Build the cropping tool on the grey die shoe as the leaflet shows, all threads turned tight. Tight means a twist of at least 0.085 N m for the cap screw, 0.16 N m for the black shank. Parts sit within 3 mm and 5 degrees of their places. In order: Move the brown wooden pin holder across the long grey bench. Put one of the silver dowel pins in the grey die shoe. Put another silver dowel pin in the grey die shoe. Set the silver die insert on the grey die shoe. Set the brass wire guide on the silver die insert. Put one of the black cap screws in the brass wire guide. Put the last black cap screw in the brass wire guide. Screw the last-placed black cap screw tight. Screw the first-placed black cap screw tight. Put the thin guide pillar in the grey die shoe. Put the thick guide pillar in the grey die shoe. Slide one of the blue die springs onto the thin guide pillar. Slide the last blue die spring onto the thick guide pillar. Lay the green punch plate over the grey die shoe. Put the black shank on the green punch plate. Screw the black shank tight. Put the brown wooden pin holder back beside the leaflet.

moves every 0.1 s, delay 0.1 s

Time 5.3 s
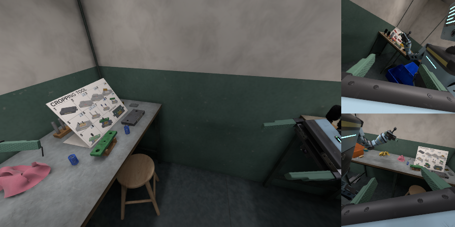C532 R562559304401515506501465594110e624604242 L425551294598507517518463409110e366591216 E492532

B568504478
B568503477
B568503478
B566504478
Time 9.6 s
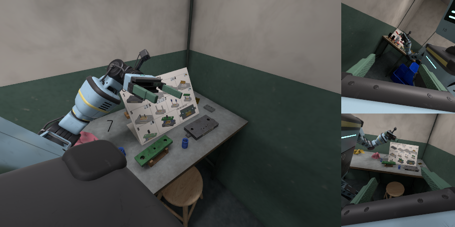C536 R597558229441515580572465560110e591602143 L502550328576507436442463427110e408589326 E542536

hold
hold
hold
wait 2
L498502504497497505462
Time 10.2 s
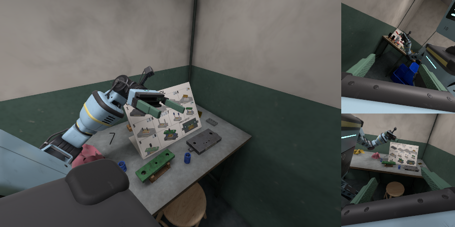C534 R597558229442515580573465559110e591603142 L503550327576507435442463428110e408590326 E542534

L496504510494494511500
L493506516490490517500
L491508520487487523500
L489509522485485526500
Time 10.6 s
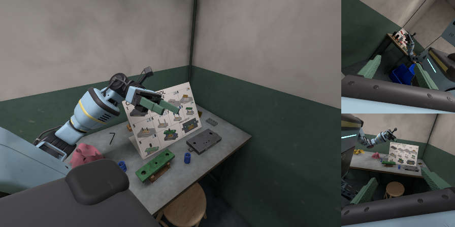C534 R597558229442515580573465559110e591603142 L501553332580516443459445427072e399580326 E542534

L488509523485484526500
L487509524485483525500
L486508524485482524500
L485508524485480524500
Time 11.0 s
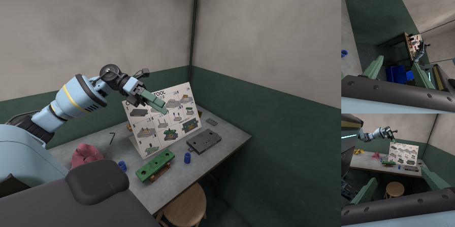C534 R597558229442515580573465559110e591603142 L496556341583534455497424436072e392568325 E542534

L484508524485479523500
L483507524485478522500
L481506524485477521500
L480505524486475520500
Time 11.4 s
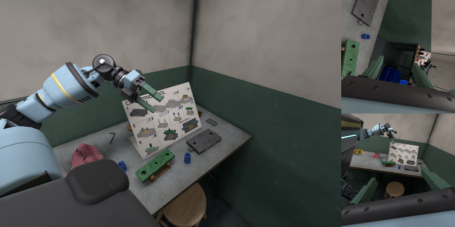C534 R597558229442515580573465559110e591603142 L490559352579554471542418460072e389558324 E542534

L479505523487474519500
L479504523488473518500
L479504523488472516500
L478503523489471515500
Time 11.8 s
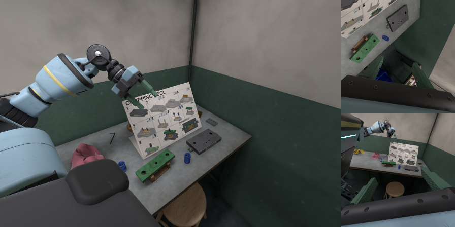C534 R597558229442515580573465559110e591603142 L481561362569572488572431498072e389554324 E542534

L477502523491470514500
L477500522492469513500
L477500521493469512500
L477500521495468511500
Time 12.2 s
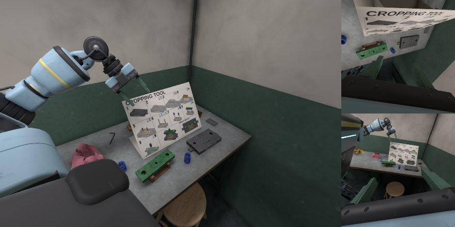C534 R597558229442515580573465559110e591603142 L470562374552585506574452547072e389549325 E542534

L477499521496467509500
L478498521497467507500
L479497520498466507500
L479497519500466506500
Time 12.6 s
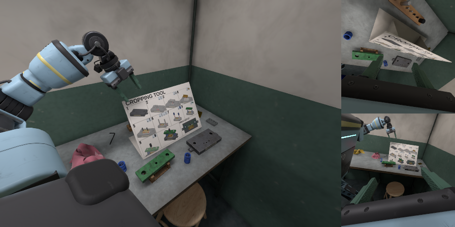C534 R597558229442515580573465559110e591603142 L461561382536591521552462577072e389546325 E542534

L479496518501466505500
L479496517502467504500
L480496516503469504500
L485497512502476503500
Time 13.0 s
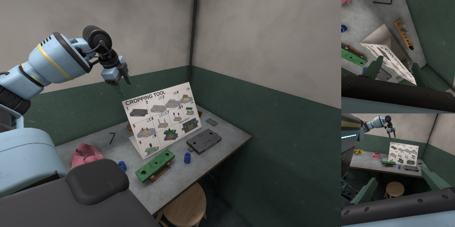C534 R597558229442515580573465559110e591603142 L451559391512593536505463593072e391539326 E542534

L490497508501484503500
L494499504501492502500
hold
hold
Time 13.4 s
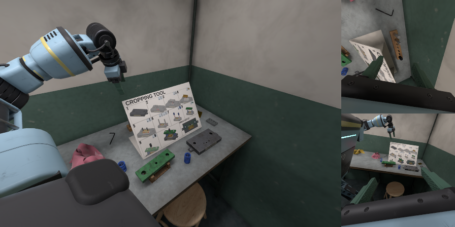C534 R597558229442515580573465559110e591603142 L447558394501592539486461591072e391536326 E542534

L500500500500500500500
hold
hold
B502501500
B504502501
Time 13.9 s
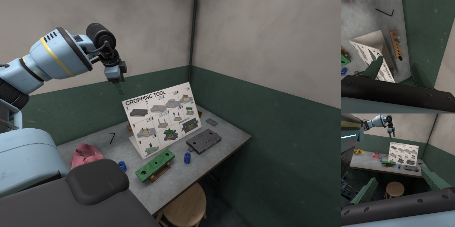C534 R597558229442515580573465559110e591603142 L447558394501592539486461591072e391536326 E542534

B506502501
B507502501
L501500500 B507503500
B508504501
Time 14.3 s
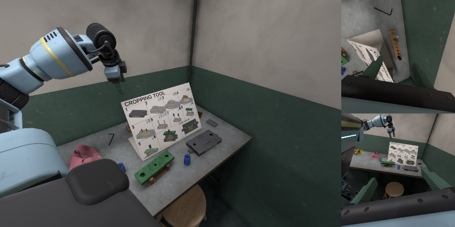C534 R597558229442515580573465559110e591603142 L447558394501592539486461591072e391536326 E542534

B509504501
B510503501
B510503501
B509504501
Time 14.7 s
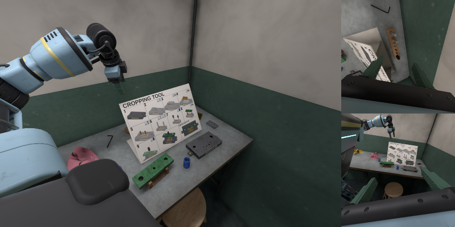C534 R597558229442515580573465559110e591603142 L448558394501592539486461591072e391536326 E542534

B508504501
B507503501
B507502501
B506502500
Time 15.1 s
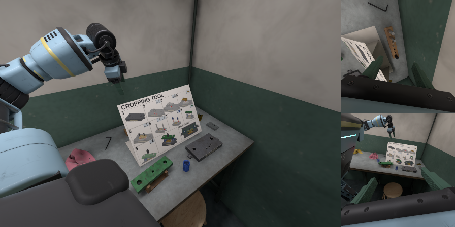C534 R597558229442515580572465559110e591603142 L448559394502592539486461591072e392536326 E542534

B504502500
B503501500
hold
hold
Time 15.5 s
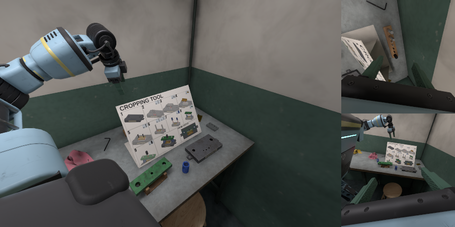C534 R597558228442515580572465559110e591603142 L448559394502592539486461591072e392536326 E542534

hold
hold
hold
hold
